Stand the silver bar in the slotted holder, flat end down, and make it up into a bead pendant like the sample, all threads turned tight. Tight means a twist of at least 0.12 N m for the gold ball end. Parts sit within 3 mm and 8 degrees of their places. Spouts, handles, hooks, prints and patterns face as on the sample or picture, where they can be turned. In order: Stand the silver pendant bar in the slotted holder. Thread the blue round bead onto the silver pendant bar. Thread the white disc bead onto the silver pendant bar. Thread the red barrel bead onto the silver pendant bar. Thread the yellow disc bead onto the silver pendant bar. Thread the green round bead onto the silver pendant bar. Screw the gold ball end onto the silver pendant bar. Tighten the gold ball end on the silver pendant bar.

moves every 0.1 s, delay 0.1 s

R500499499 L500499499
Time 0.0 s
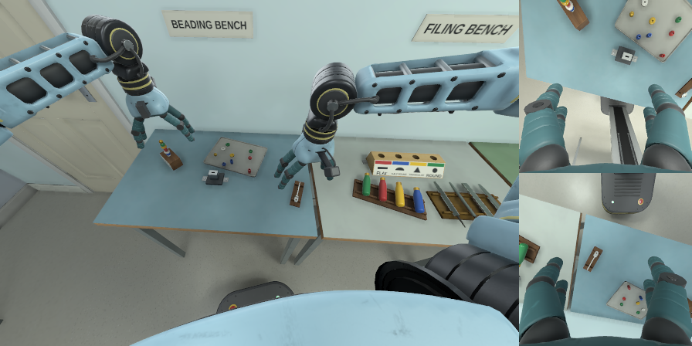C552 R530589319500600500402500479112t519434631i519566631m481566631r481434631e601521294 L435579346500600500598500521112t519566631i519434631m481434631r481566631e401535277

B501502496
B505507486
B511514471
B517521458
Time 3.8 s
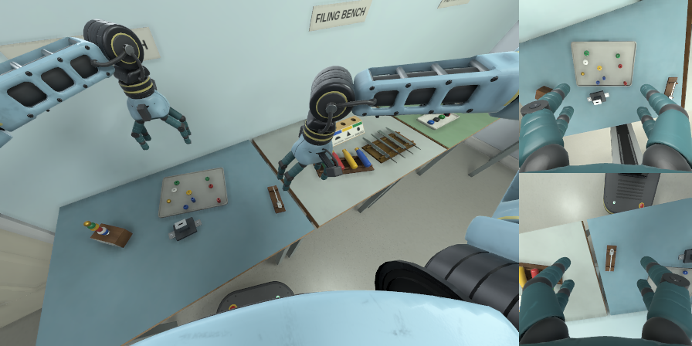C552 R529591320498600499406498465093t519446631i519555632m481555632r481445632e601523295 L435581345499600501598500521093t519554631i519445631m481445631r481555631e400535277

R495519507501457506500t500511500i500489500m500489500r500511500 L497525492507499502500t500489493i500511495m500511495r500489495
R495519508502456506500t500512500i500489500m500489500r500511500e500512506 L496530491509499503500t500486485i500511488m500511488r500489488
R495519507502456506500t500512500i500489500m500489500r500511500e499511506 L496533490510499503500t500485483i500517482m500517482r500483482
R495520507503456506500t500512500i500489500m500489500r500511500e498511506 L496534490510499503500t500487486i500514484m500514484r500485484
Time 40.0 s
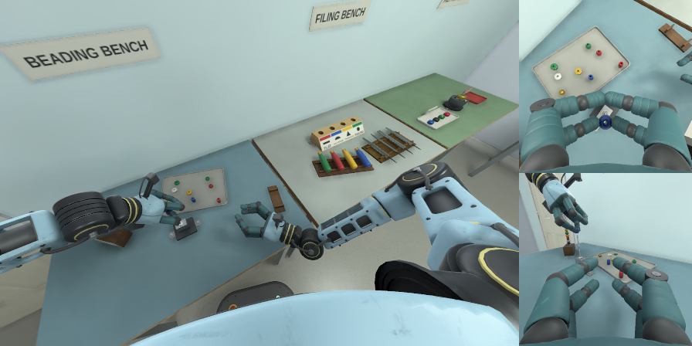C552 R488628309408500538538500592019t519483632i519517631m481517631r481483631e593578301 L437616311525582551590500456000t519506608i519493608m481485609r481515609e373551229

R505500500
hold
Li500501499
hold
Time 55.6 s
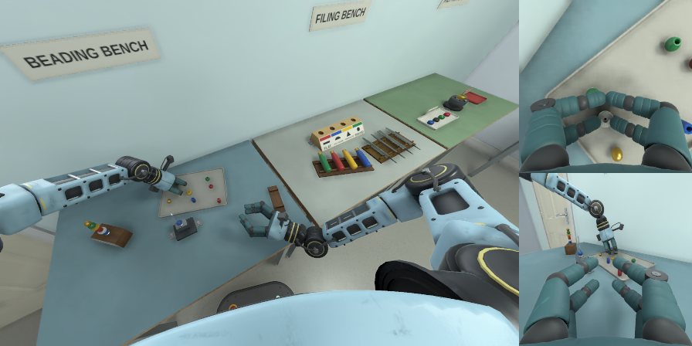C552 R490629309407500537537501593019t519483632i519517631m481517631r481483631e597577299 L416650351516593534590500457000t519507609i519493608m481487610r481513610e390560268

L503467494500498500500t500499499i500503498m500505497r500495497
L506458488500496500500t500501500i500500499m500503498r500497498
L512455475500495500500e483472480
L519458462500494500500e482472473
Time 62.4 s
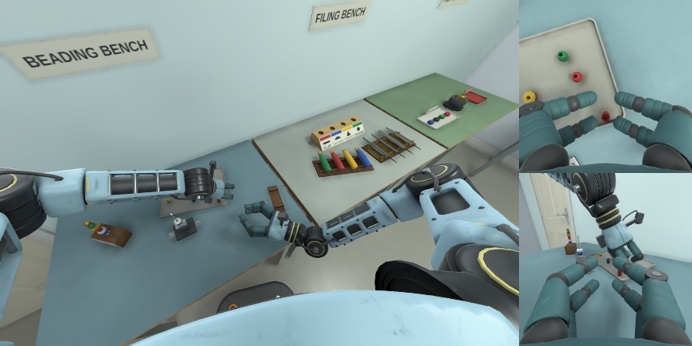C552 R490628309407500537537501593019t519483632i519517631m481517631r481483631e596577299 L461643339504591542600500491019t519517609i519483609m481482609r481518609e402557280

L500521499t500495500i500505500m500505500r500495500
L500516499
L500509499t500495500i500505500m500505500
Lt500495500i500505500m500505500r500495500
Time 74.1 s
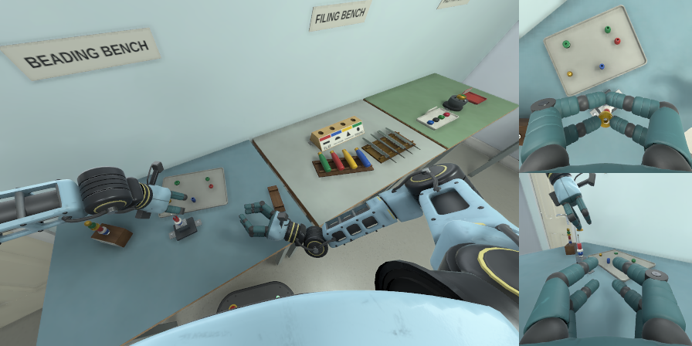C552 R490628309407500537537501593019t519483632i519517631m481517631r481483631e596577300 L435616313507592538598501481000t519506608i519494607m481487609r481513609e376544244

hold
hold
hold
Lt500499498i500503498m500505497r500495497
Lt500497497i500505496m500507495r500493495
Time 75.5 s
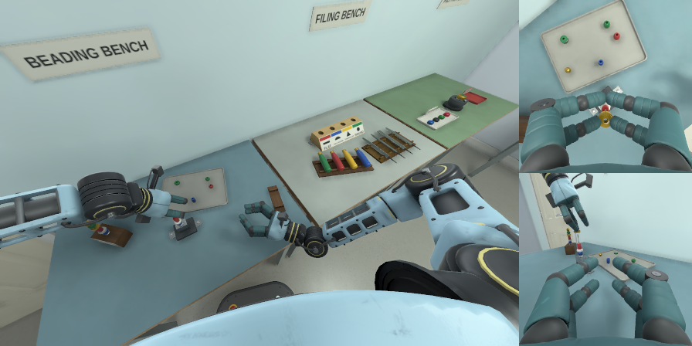C552 R490629309407500537537501593019t519483632i519517631m481517631r481483631e597577299 L435618312507592537598500481000t519507608i519493608m481487609r481513609e376545243

L501521499t500501500i500499500m500503498r500497498
L500519499
L500514498t500503501i500497501m500501499r500500499
Lt500508501i500492501m500497499r500503499
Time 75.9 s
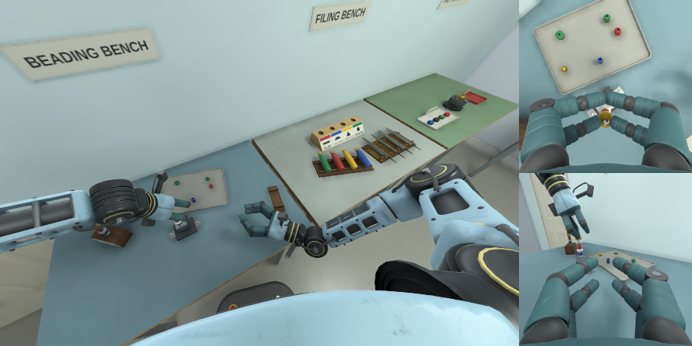C552 R490629309407500537537501593019t519483632i519517631m481517631r481483631e597577299 L436624312507593537598500481000t519507608i519493608m481487609r481513609e377547245

Lt500511501i500489501m500494500r500506500
L500501499t500510500i500490501
hold
Lt500502500m500498500
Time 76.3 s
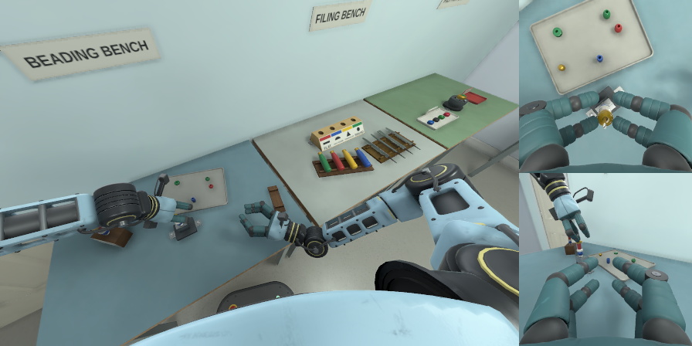C552 R490629309407500537537501593019t519483632i519517631m481517631r481483631e597577299 L436626311507593537598500481018t519517609i519484609m481483609r481518609e377547246

hold
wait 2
L501490500
L501482501e500492498
L502476509e502488504
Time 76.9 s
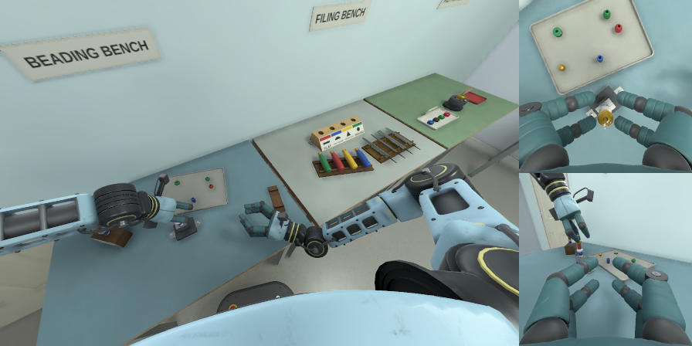C552 R490629309407500537537501593019t519483632i519517631m481517631r481483631e597577299 L435626311507592537598500481023t519519609i519481609m481481609r481519609e377547245

L505478520
L508491536501499500500
L510507549
L512519558
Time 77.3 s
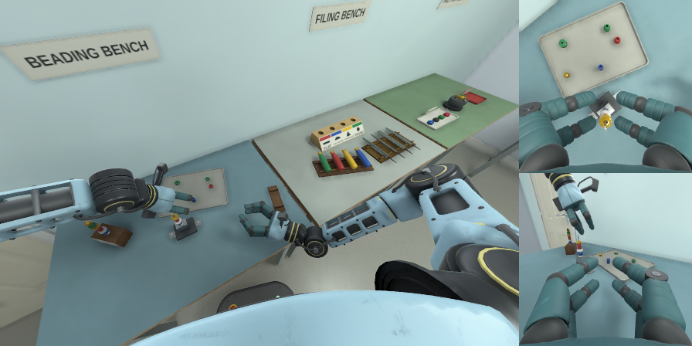C552 R490628309407500537537500593019t519483632i519517631m481517631r481483631e597577300 L436620317507592538598501482023t519519609i519481609m481481609r481519609e378544249

L513524562502500499500e530507552
L513526563
L513527563503500499500
L513527563
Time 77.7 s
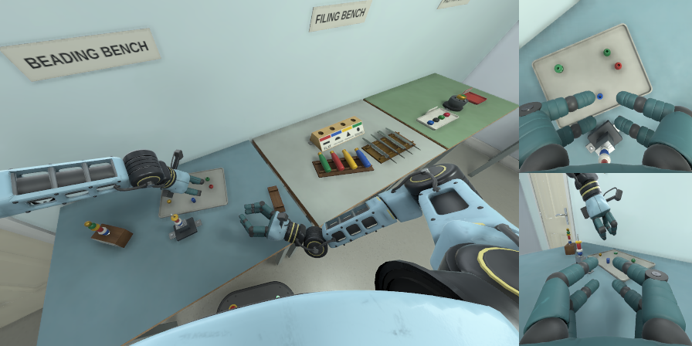C552 R490629309407500537537501593019t519483632i519517631m481517631r481483631e596577299 L440627336507592538598500482023t519519609i519481609m481481609r481519609e387546265

L513528563503499500500
L512529558503499500500
L511529551
L508527535
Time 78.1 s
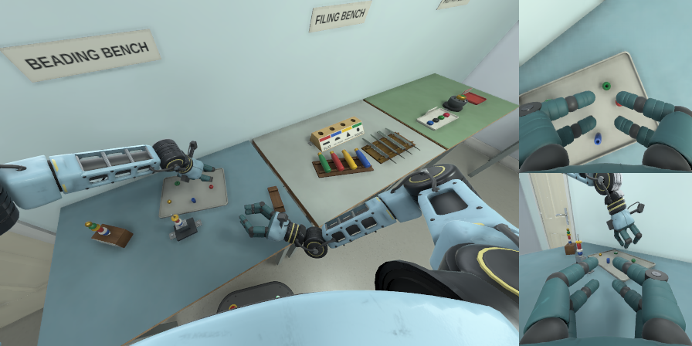C552 R490629309407500537537501593019t519483632i519517631m481517631r481483631e596577299 L444636356507592539598500483023t519519609i519481609m481481609r481519609e399553278

L504524520
L501516508502500500500
hold
hold
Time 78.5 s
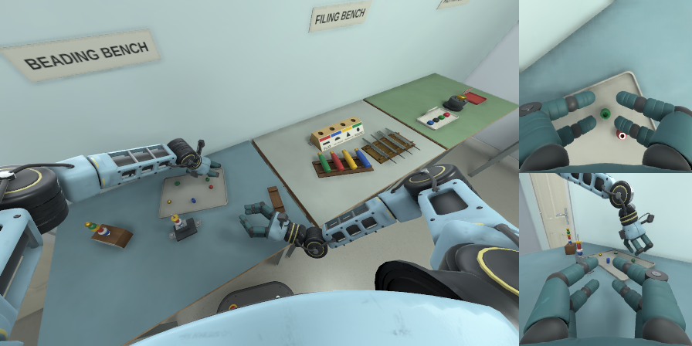C552 R490629309407500537537501593019t519483632i519517631m481517631r481483631e596577299 L446644365507591540599500483023t519519609i519481609m481481609r481519609e407559283

L500501499
hold
hold
hold
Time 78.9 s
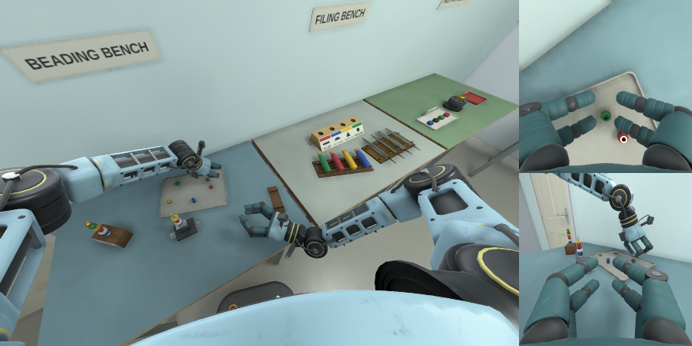C552 R490629309407500537537501593019t519483632i519517631m481517631r481483631e596577299 L446645365507591541599500483023t519519609i519481609m481481609r481519609e408560283

L500507499501497499500
L500514499501494499500
L500519498
L500519499501496500500t500495500i500505500m500505500r500495500
L500514499
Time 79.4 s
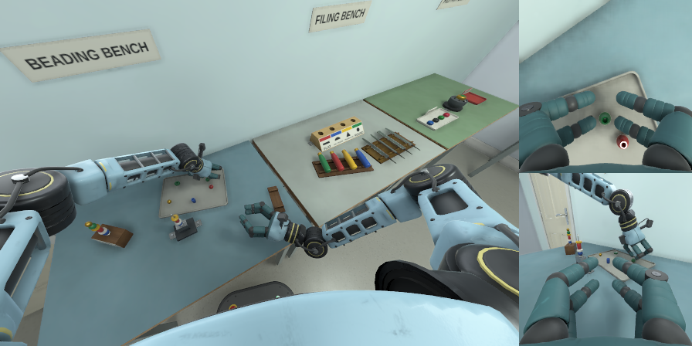C552 R490629309407500537537501593019t519483632i519517631m481517631r481483631e596577299 L446648365506591542599500487023t519519609i519481609m481481609r481519609e409562283

L500509499t500495500i500505500m500505500r500495500
Lt500495500i500505500m500505500r500495500
Lt500495500i500505500m500499500r500501500
Lt500495500i500505500m500499500r500501500
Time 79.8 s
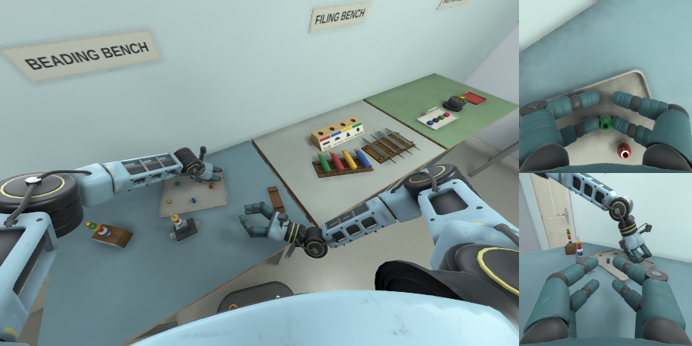C552 R490629309407500537537501593019t519483632i519517631m481517631r481483631e596577299 L446652365505590542599500489011t519513609i519486609m481485609r481515609e410564284

Lt500495500i500505500
Lt500495500i500505500
Lt500495500i500505500
Lt500500499i500501498m500502499r500498499
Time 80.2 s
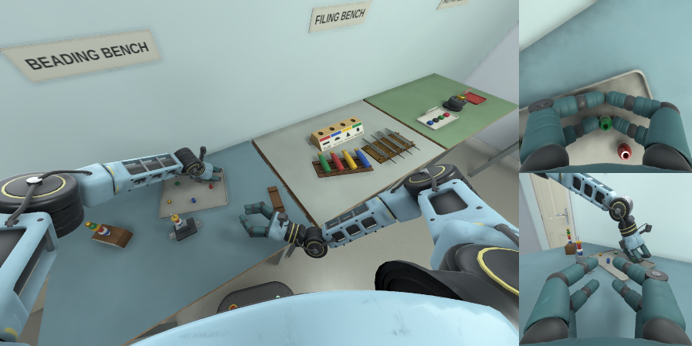C552 R490629309407500537537501593019t519483632i519517631m481517631r481483631e596577299 L446652365505590542599500489000t519507609i519492609m481484609r481516609e410564284

L499500498t500500499i500501498
L499498498
L499491498t500500499r500498499
L499482498
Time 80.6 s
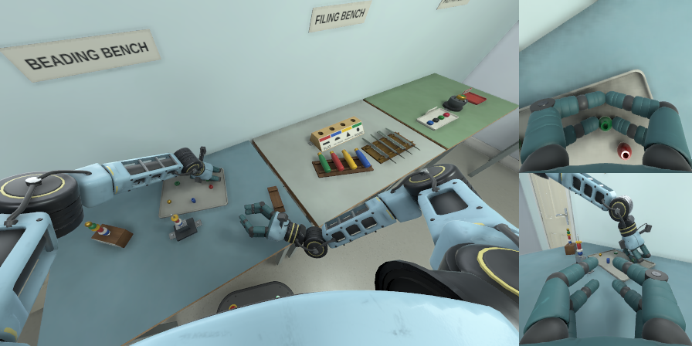C552 R490629309407500537537501593019t519483632i519517631m481517631r481483631e596577299 L446652365505590542599500489000t519507609i519493609m481485608r481516608e410564283

L499468494500499500500m500502499
L498458486
L495457472500498500500
L491462457
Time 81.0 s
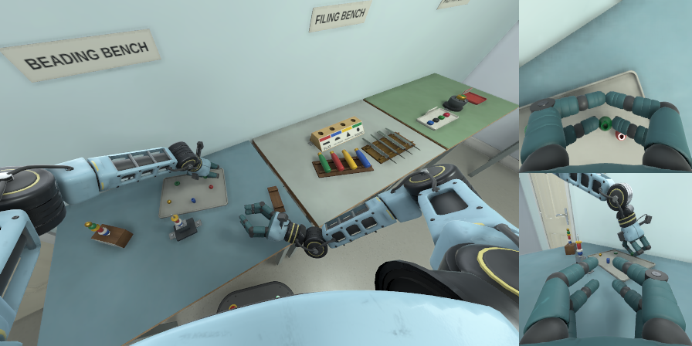C552 R490629309407500537537501593019t519483632i519517631m481517631r481483631e596577299 L445642363505590543599500490000t519507608i519493608m481485608r481516608e406559282

L489467446500498500500
L488469441499498500500
Re500500500 L488470439499498500500e464478462
L488470439499498500500
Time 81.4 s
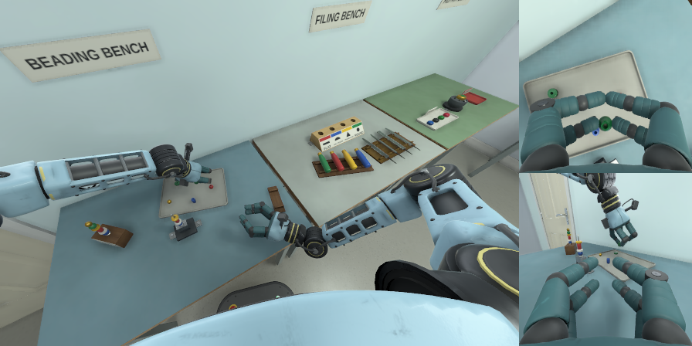C552 R490629309407500537537501593019t519483632i519517631m481517631r481483631e596577299 L442632347503590543600500492000t519507608i519493608m481485608r481516608e394551273

L489470438499498500500
L489471438499498500500
L489471439499498500500
L489473442
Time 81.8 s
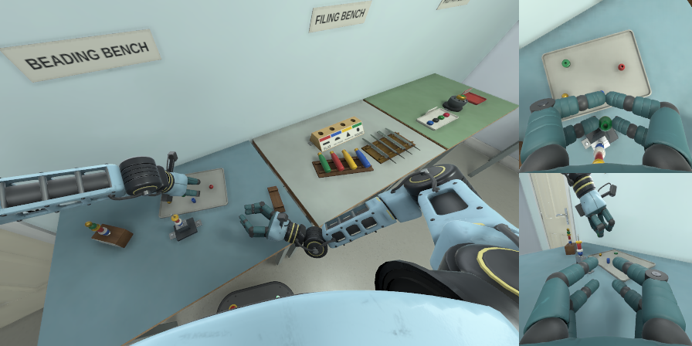C552 R490629309407500537537501593019t519483632i519517631m481517631r481483631e596577299 L438622328503590543600500494000t519507608i519493608m481485608r481516608e383546260

L491483451499498500500
L494495462
L496503476
L498506488
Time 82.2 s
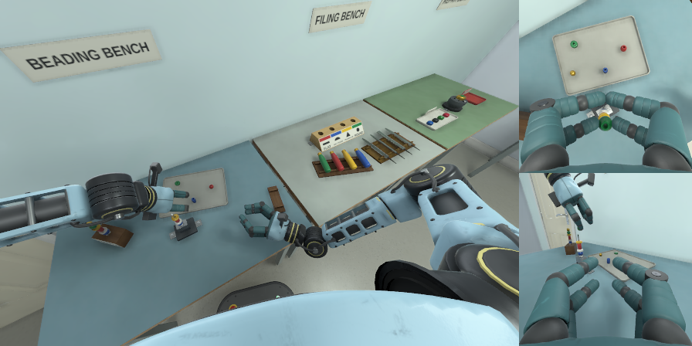C552 R490629309407500537537501593019t519483632i519517631m481517631r481483631e596577299 L435617314502590543600500496000t519507608i519493608m481485608r481516608e377546246

hold
hold
hold
hold
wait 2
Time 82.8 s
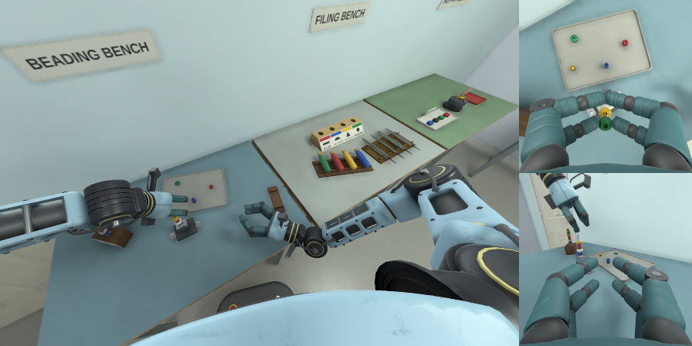C552 R490629309407500537537501593019t519483632i519517631m481517631r481483631e596577299 L435619312502591542600500496000t519507608i519493608m481485608r481516608e376547244

hold
L500503499
L500506500
L500511500
L500514499e503501507
L501515499
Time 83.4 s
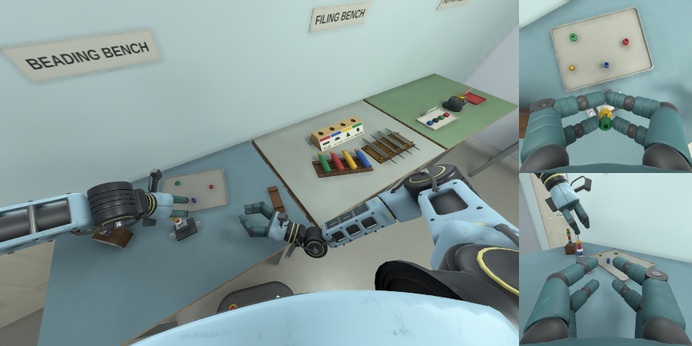C552 R490629309407500537537501593019t519483632i519517631m481517631r481483631e596577299 L435621312502591542600500496000t519507608i519493608m481485608r481516608e376547244

L501515499
L501511499t500503501i500498500m500501500r500499500
L500507499t500508501i500493501m500498501r500501501
Lt500511501i500489501m500497501r500503501
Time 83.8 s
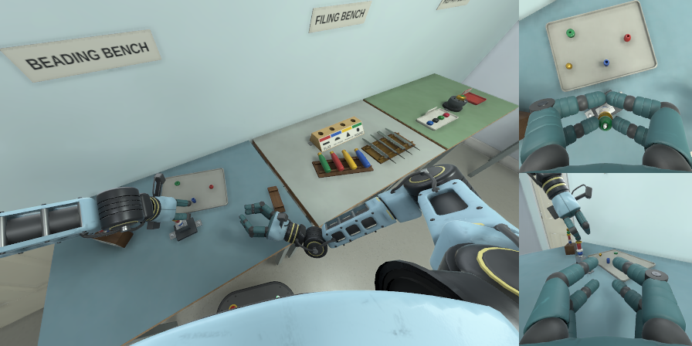C552 R490629309407500537537501593019t519483632i519517631m481517631r481483631e596577299 L435626312502591542600500496000t519508609i519492608m481485609r481516609e377548246

Lm500497500
Lr500503500
Lr500501500
hold
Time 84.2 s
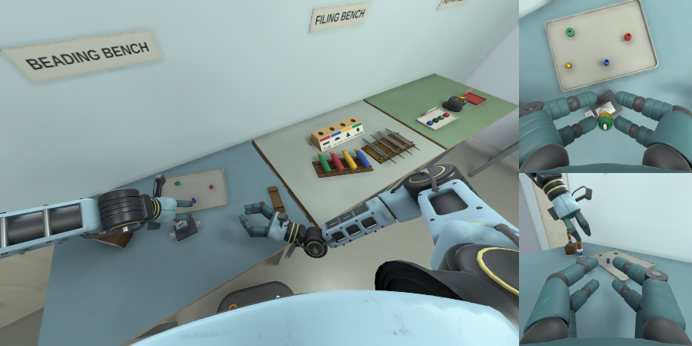C552 R490629309407500537537501593019t519483632i519517631m481517631r481483631e596577299 L435626312502591542600500496021t519518609i519482609m481482609r481519609e377548246

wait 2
L501491499500499499500
L501482499499496498500
L502475500496486494500
L502475502493475490500
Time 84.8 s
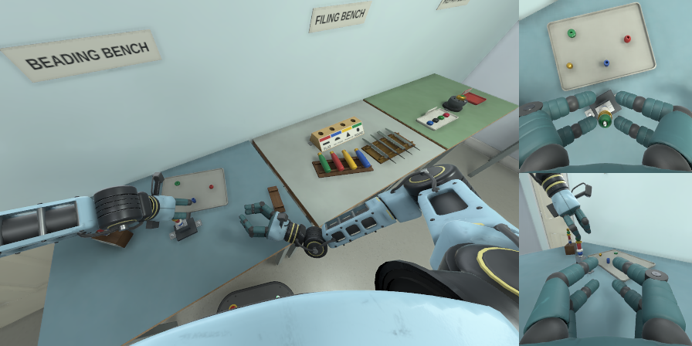C552 R490629309407500537537501593019t519483632i519517631m481517631r481483631e596577299 L435623312502591542600499498021t519519609i519482609m481481609r481519609e377548245

L498485506491466486500
L493498511490461485500
L488509515490458485500e506501515
L486515518490457487500
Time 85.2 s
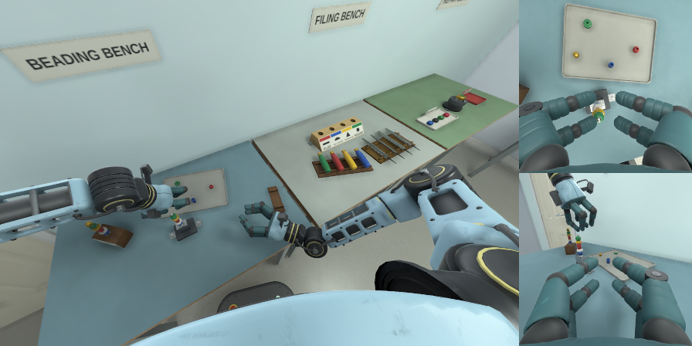C552 R490629309407500537537501593019t519483632i519517631m481517631r481483631e596577299 L434619314502594534593486534021t519519609i519482609m481481609r481519609e377546247

L485518519490457488500
L484519520490457489500
L483519520490456490500
L482519521490456491500
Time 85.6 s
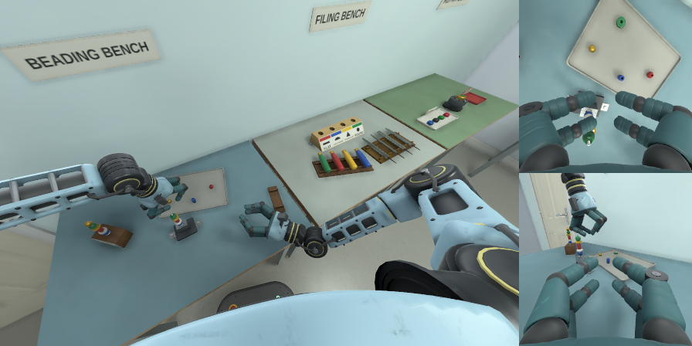C552 R490629309407500537537501593019t519483632i519517631m481517631r481483631e596577299 L429625320501597523564482574021t519519609i519482609m481481609r481519609e379547252

L482519522490455493500
L481520522491455494500e514507525
L481522522491455495500
L481525522491456496500
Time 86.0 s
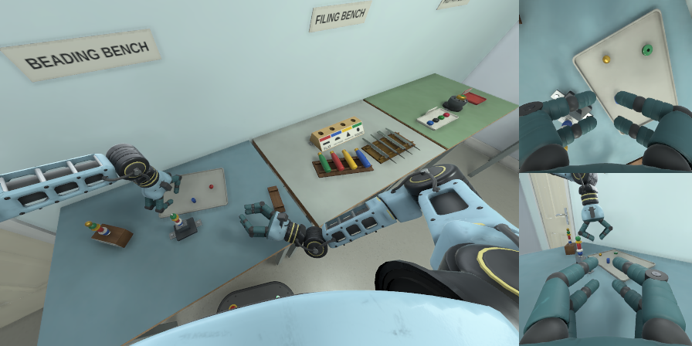C552 R490629309407500537537501593019t519483632i519517631m481517631r481483631e596577299 L423631327501599512520488597021t519519609i519482609m481481609r481519609e383550259

L483531519491458498500
L486536516492462499500
L491534510494471500500
L495527505496480500500
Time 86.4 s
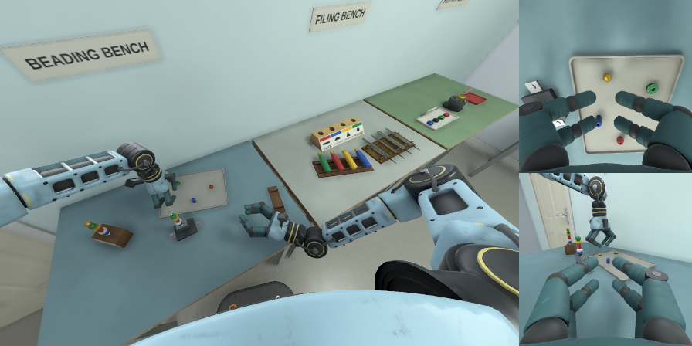C552 R490629309407500537537501593019t519483632i519517631m481517631r481483631e596577299 L418642333501600502475498597021t519519609i519482609m481481609r481519609e388554267

L498516501
L499508499500495501500
hold
hold
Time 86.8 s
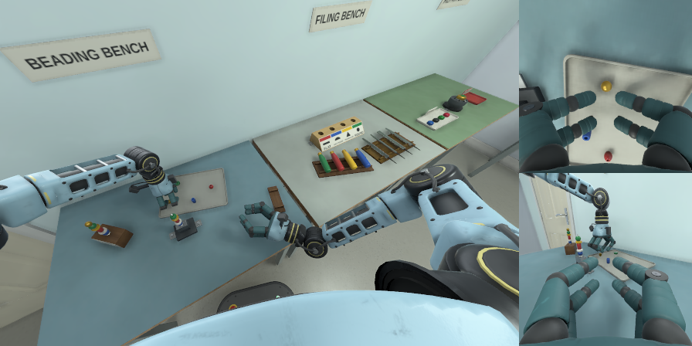C552 R490629309407500537537501593019t519483632i519517631m481517631r481483631e596577299 L417647334500600500462501593021t519519609i519482609m481481609r481519609e391558270

hold
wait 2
L500506500
L501513501
L501519501
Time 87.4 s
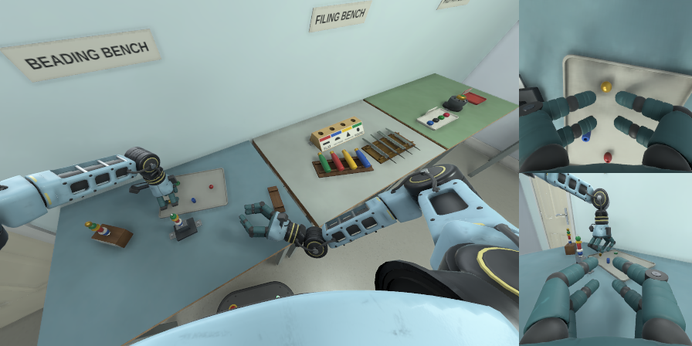C552 R490629309407500537537501593019t519483632i519517631m481517631r481483631e596577299 L417648334500600500462500593021t519519609i519482609m481481609r481519609e392558270

L500520500t500495500i500505500m500505500r500495500
L500515499
L500509499t500495500i500505500m500505500r500495500
Lt500495500i500505500m500505500r500495500
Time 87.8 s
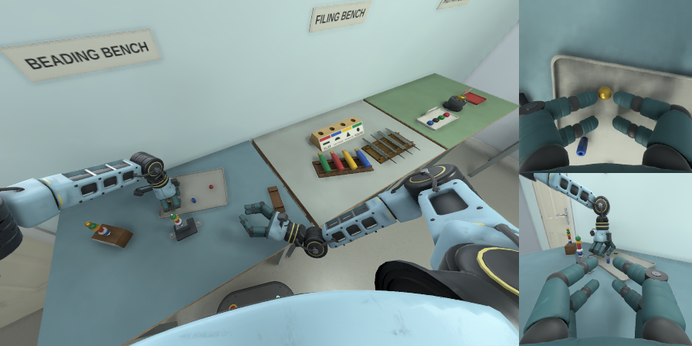C552 R490629309407500537537501593019t519483632i519517631m481517631r481483631e596577299 L417654335500600500462500593014t519515609i519485609m481484609r481516609e393562271

Lt500500499i500500499m500505500r500495500
Lt500501500m500505500r500495500
Li500500499m500505500r500495500
Lm500505500r500495500
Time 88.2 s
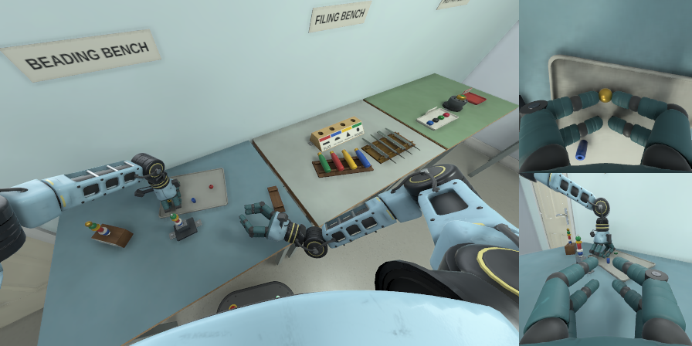C552 R490629309407500537537501593019t519483632i519517631m481517631r481483631e596577299 L417654335500600500462500593012t519514609i519486609m481490609r481510609e394562272

Li500500501m500505500r500495500
Lt500499499i500502500m500501499r500499499
L500500499t500497498i500504498m500502497r500498497
L500498499
L500490499500498499500t500497499i500504498r500497497
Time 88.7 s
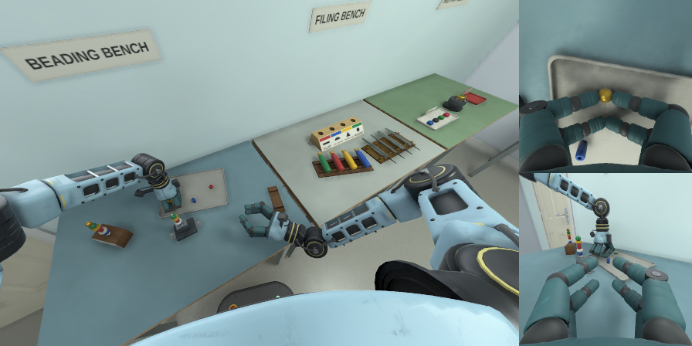C552 R490629309407500537537501593019t519483632i519517631m481517631r481483631e596577299 L417654335500600500462500593012t519514608i519486608m481493609r481507609e394562272

L500480499500495499500
L501466500500484500500
L502456499500472500500m500502499
L508450496500461500500
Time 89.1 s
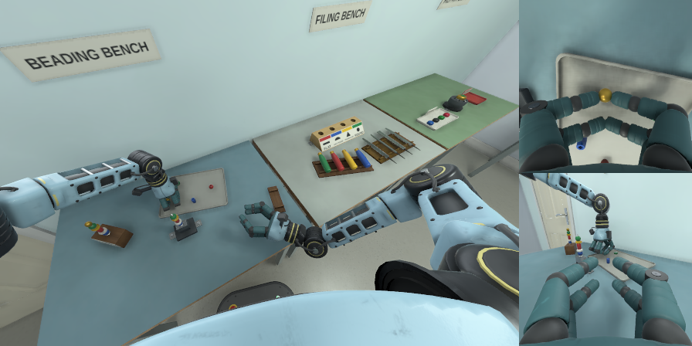C552 R490629309407500537537501593019t519483632i519517631m481517631r481483631e596577299 L417650335500600500457500590011t519513609i519486608m481494608r481506608e392560270

L513449491500455500500e491474493
L518452483500452500500
L521456476499451500500
L522462468499450499500
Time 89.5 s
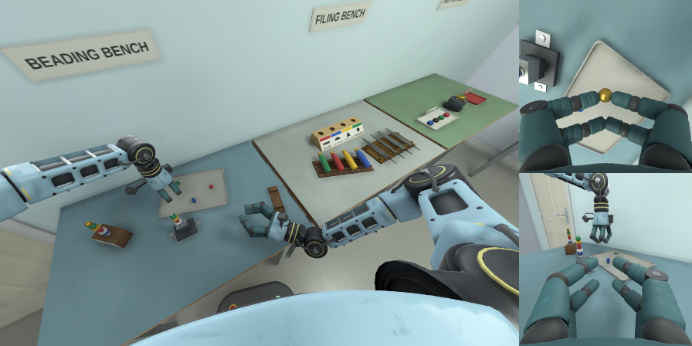C552 R490629309407500537537501593019t519483632i519517631m481517631r481483631e596577299 L420634333500600501422499563011t519513609i519486608m481493608r481506608e389552267

L523467462499450499500
L524471458499450499500
L524474456499451500500
L521484460499457500500
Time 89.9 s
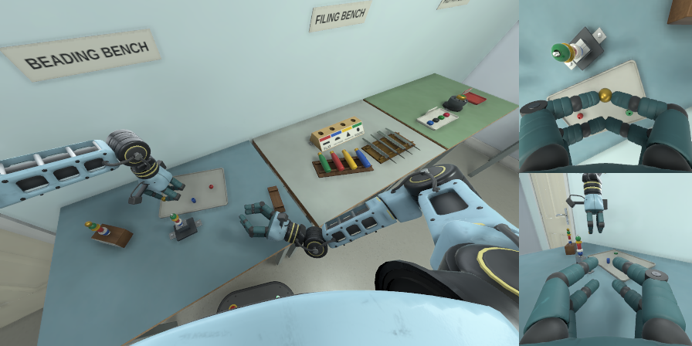C552 R490629309407500537537501593019t519483632i519517631m481517631r481483631e596577299 L427623322500600501401500513011t519513609i519486608m481493608r481506608e384547261

L517494467499465500500e494495489
L511502478499477499500
L506505488
hold
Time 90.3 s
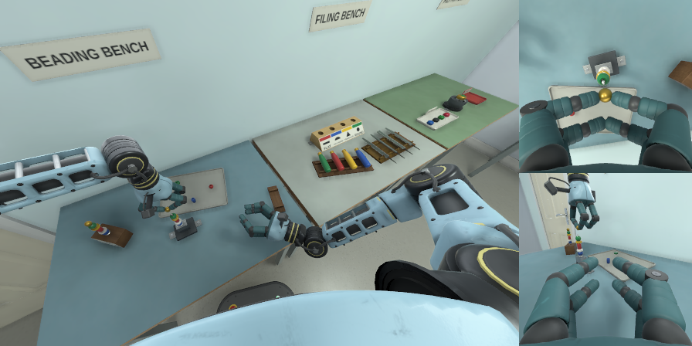C552 R490629309407500537537501593019t519483632i519517631m481517631r481483631e596577299 L432619312500600501404500473011t519513609i519486608m481493608r481506608e382545257

hold
hold
hold
hold
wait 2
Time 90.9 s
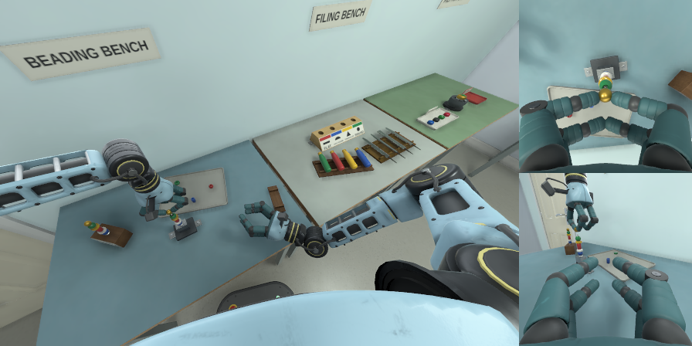C552 R490629309407500537537501593019t519483632i519517631m481517631r481483631e597577299 L433620311501600500405501468011t519513609i519486608m481493608r481506608e382545257

L499502499500494501500
L498504499500488501500
L498505499500487501500
L499506499500490500500
L499507499500494500500
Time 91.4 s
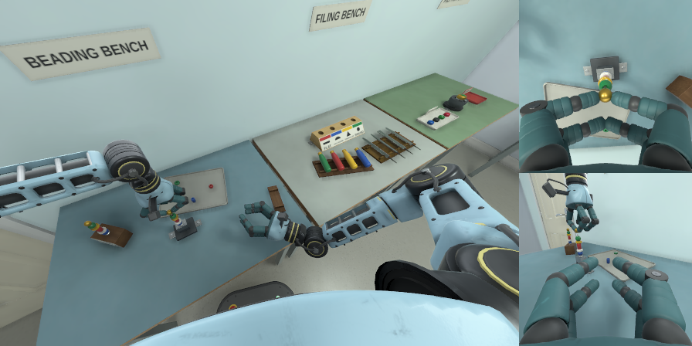C552 R490629309407500537537501593019t519483632i519517631m481517631r481483631e597577299 L432621311500600500408500460011t519513609i519486608m481493608r481506608e382545257

L500507499
L500505499
hold
hold
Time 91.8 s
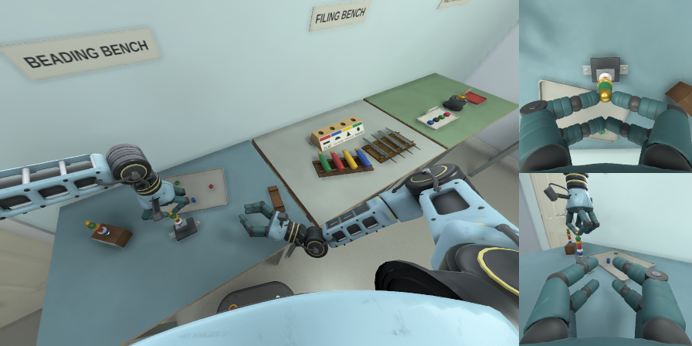C552 R490629309407500537537501593019t519483632i519517631m481517631r481483631e597577299 L432623311500600500411500455011t519513608i519486608m481493608r481506608e382546257

hold
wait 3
L502500500500511500500
L504500501500524500500
L507501501500541500500t500498500i500505497
